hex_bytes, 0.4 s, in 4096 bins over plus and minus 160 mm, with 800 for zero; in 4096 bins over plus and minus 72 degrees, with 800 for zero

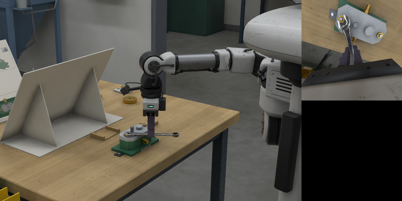R 3 616 1472, 0 100 0, 4 0 100, 12. Base. Camera 683, 0 33 94, 100 0 0

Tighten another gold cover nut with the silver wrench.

8427C380A804805845FFF800800800
